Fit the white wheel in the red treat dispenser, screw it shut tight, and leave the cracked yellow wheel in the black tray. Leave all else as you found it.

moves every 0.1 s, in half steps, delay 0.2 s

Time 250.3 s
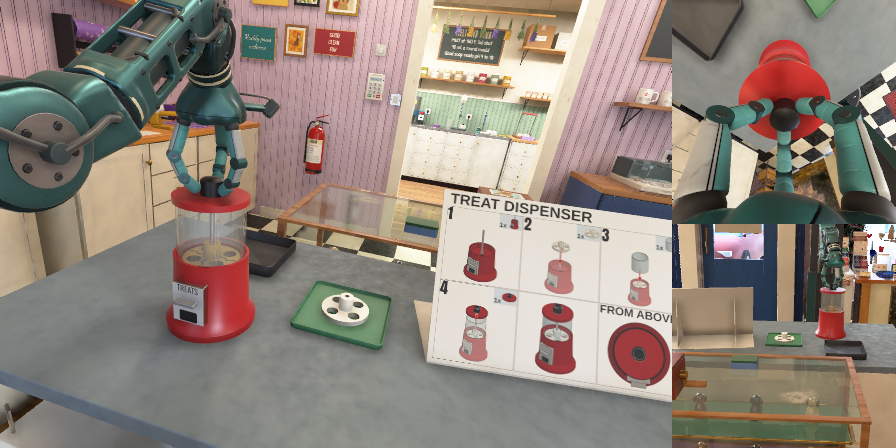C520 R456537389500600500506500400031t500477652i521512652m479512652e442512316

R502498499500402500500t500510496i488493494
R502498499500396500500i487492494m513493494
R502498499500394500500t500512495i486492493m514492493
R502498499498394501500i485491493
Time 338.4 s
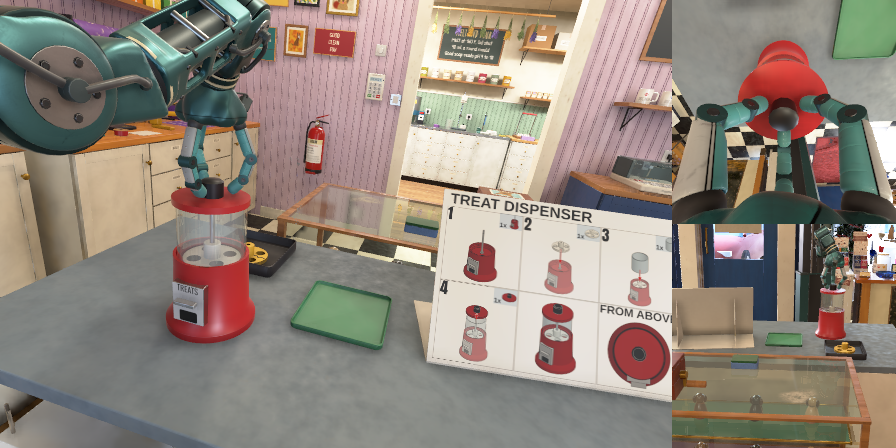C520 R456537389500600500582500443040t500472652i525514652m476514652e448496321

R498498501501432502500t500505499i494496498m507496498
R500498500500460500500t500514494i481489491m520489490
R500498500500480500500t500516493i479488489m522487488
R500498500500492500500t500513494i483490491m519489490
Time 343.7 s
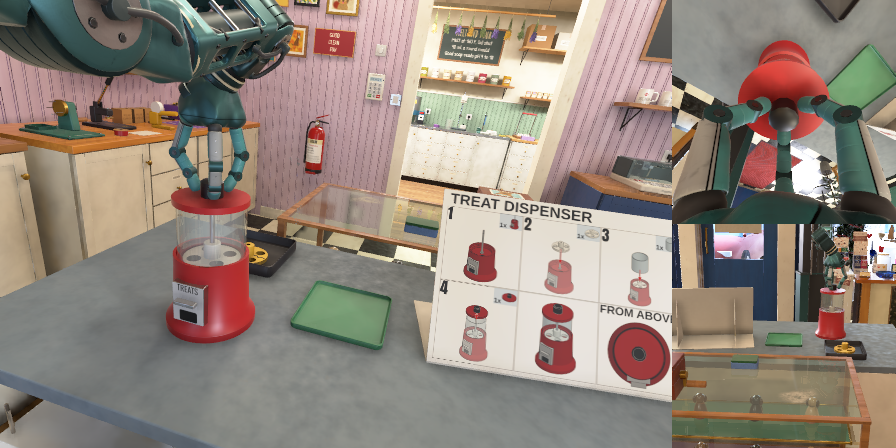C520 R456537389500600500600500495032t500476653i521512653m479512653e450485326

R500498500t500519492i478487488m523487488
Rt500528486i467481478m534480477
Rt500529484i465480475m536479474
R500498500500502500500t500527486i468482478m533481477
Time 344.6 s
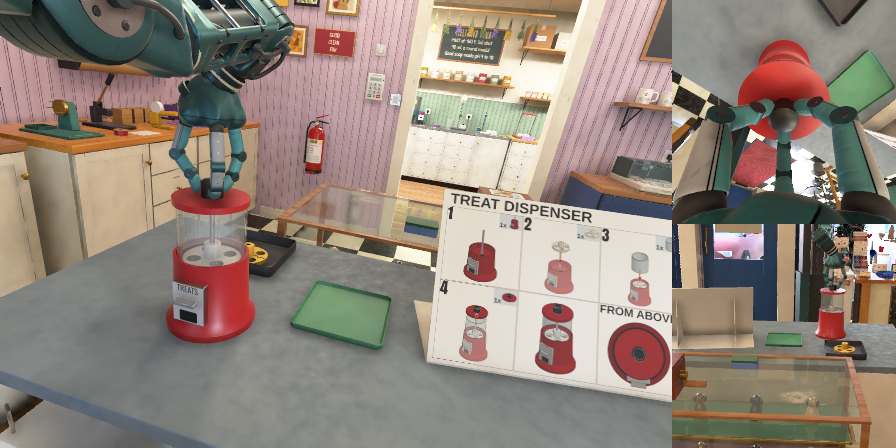C520 R456538389500600500599500485028t500478652i519511652m480511652e450490324

R500498500500582500500t500519491i477487487m524486486
R500498500500582500500t500521490i475486485m526485484
R500498500502578499500i474485484m527484483
R500498500502566499500
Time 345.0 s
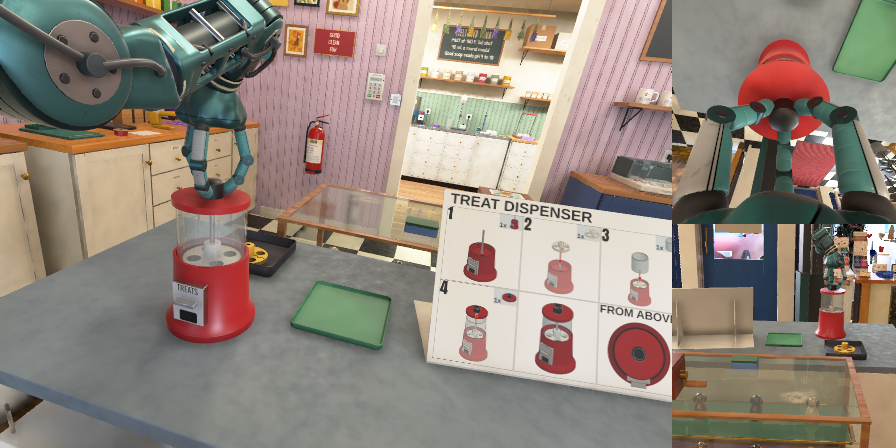C520 R456538389500600500576500435028t500478652i519511652m480512652e447501318

R500498500500552500500t500520491i476486486m525485485
R498498501500544500500t500522489i473485483m528484482
R500498500500540500500t500525487i470483481m530482480
R500498500500530500500i469482480m531481479
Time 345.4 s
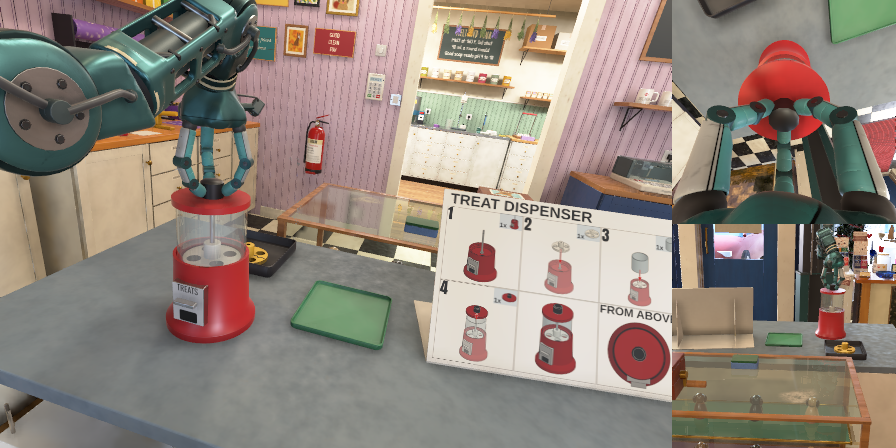C520 R456538389499600500541500409028t500478652i519511652m480512652e443506315

R498498501499522498500
R498498501499516498500i470483480
R500498500500514500500
R500500500500498500500
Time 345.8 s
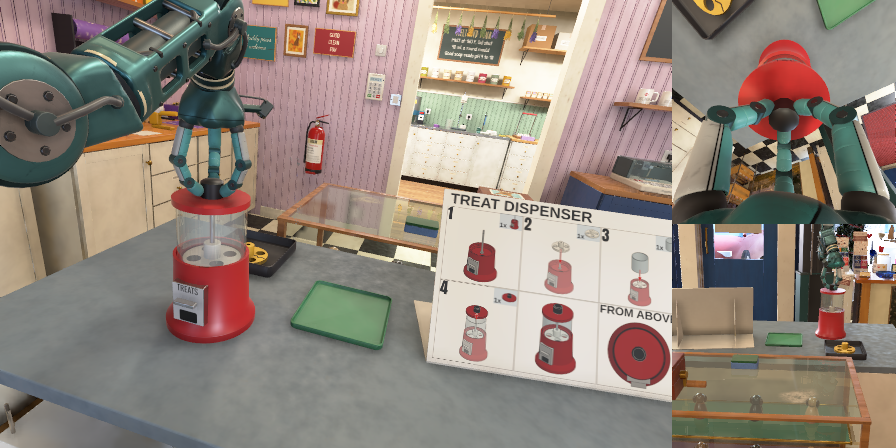C520 R456538389500600500524500403028t500478652i519511652m480511652e442507314

hold
hold
hold
hold
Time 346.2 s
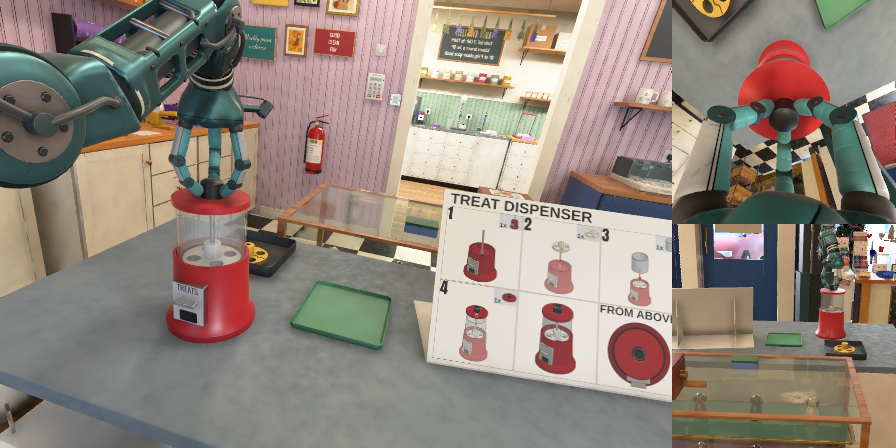C520 R456538389500600500524500403028t500478652i519511652m480511652e442507314

R500500500500500500500t500520490i475486485m525485485
R500500500500496500500t500508497i490494496m510494496
Rt500499500i500500501m500500501
R500496500t500499500i501500500m499500500
R500474500t500498499i501501499m499501499
R496450500t500498499i501501499m499501499
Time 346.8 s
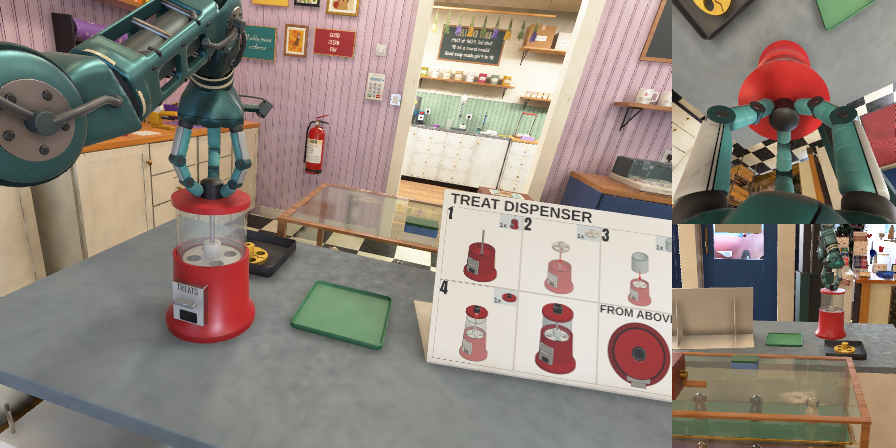C520 R456537389500600500526500403030t500477652i520512653m479512653e442507314

R481434498500498500500t500496499i504502499m496502499
R460438495500494500500t500490501i509505500m491505500
R428458492500488500500t500485501i513508500m487507500
R400478490498482501500t500483500i516509500m485509500
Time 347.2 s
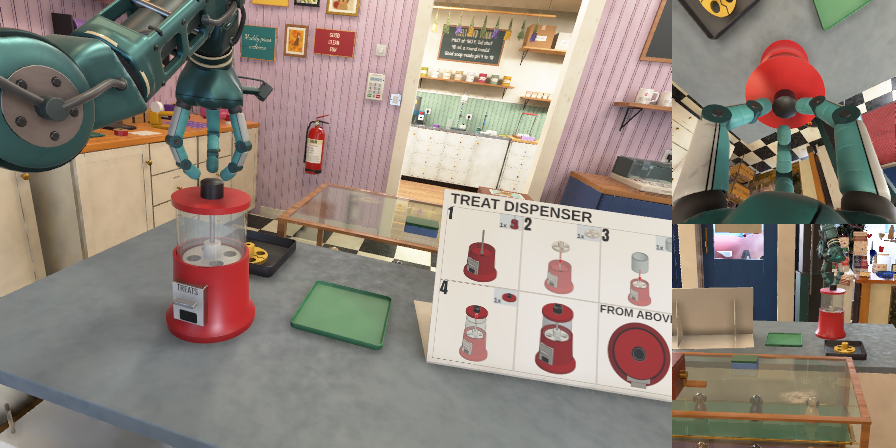C520 R454529389500600500526500403036t500474651i522513652m477513652e442504317

R386492488498480501500t500482500i516510500m484509500
R383494487498478501500t500482500i517510500m484509500
R386494488498480501500t500482500i517510500m484510500
R391492490500480500500t500482500i516509500m484510500
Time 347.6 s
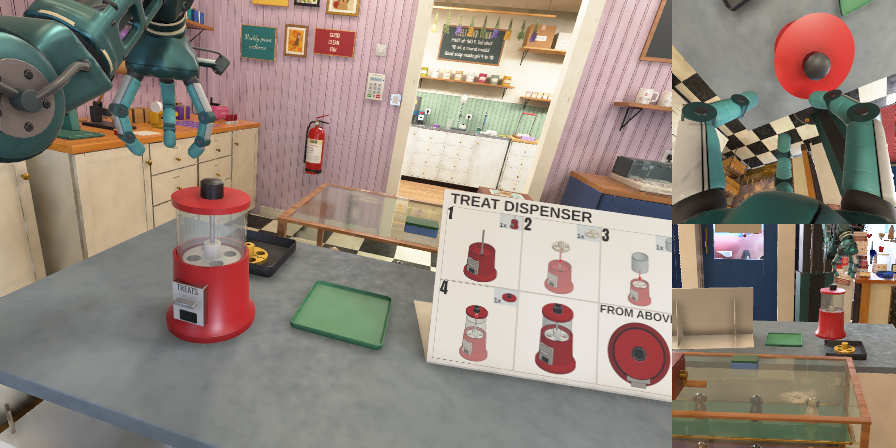C520 R437523387500600500536500407073t500454652i539522652m461522652e434505318

R412492491500484500500t500484500i516509500m484510500
R437496492500488500500t500482500i516509500m484509500
R467498496t500485500i514508500m486508500
hold
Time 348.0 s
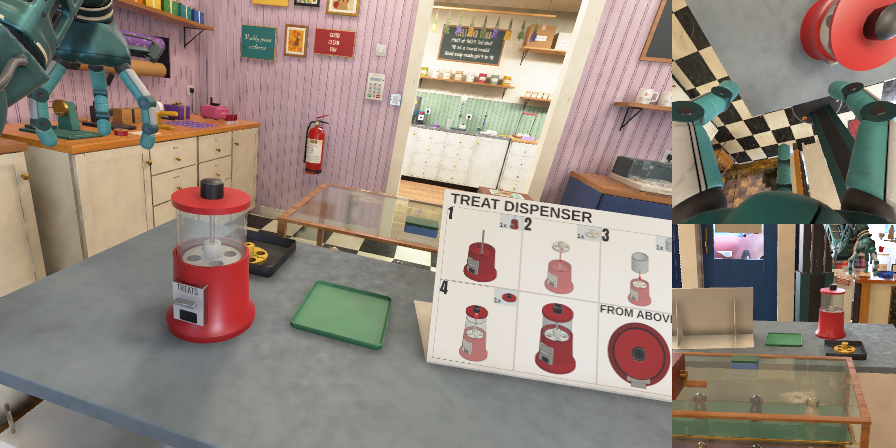C520 R413522384501600500549500413125t500429653i561535653m439535653e422506318

Rt500495500i504502500
Rm499501500
hold
hold
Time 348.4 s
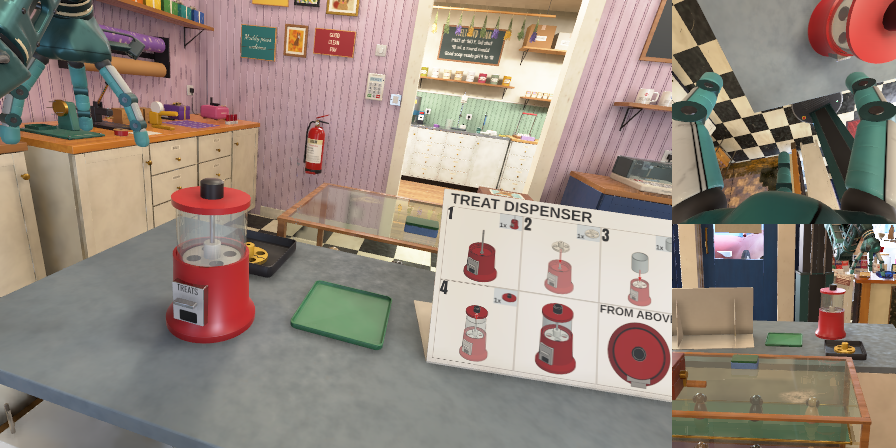C520 R411522384501600500551500414148t500416653i573542653m427542653e421506318

hold
hold
R500502500
hold
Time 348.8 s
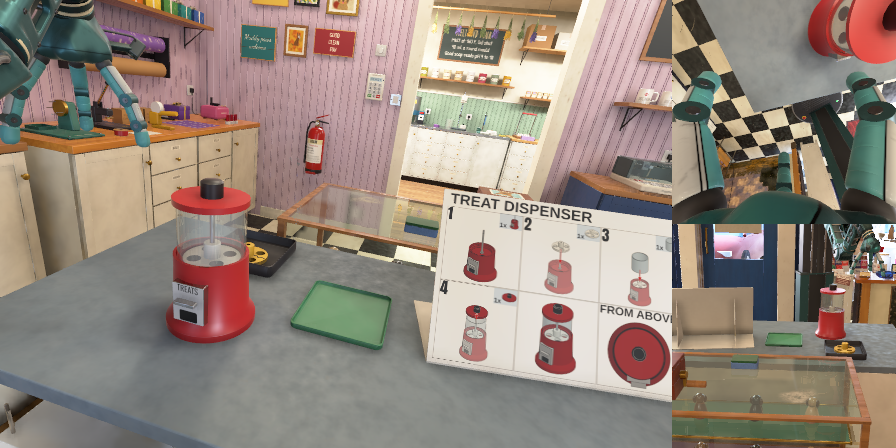C520 R411522384500600500551500414148t500415653i573542653m427542653e421506318

R500500500
hold
hold
hold
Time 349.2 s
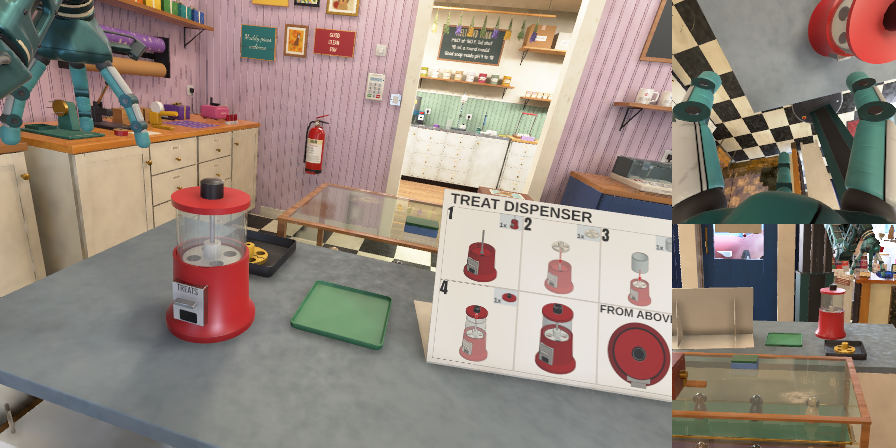C520 R411522384500600500551500414148t500415653i573542653m427542653e421506318

hold
hold
hold
hold
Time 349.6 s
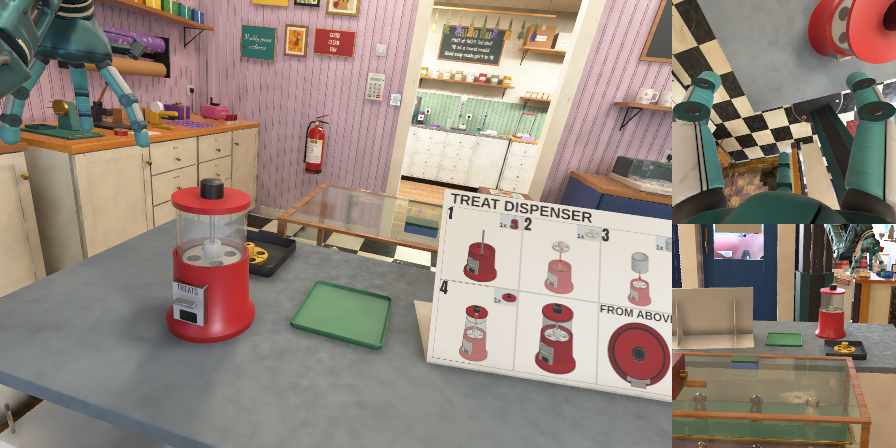C520 R411522384500600500551500414148t500415653i573542653m427542653e421506318

hold
hold
hold
hold
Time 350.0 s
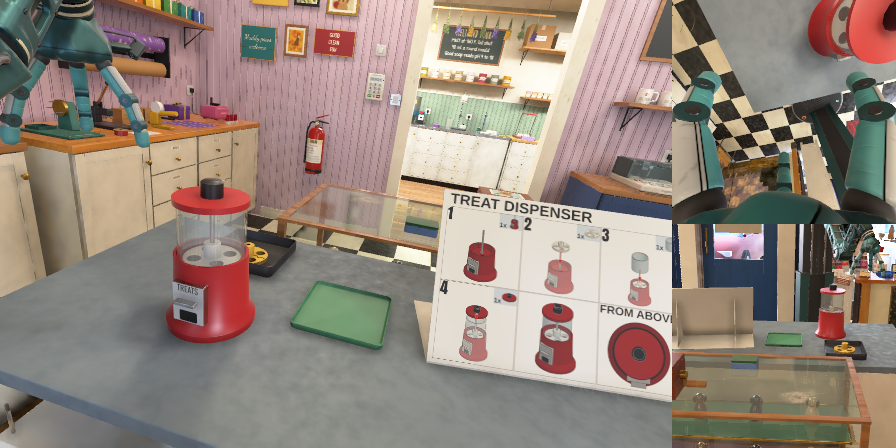C520 R411522384500600500551500414148t500415653i573542653m427542653e421506318

done
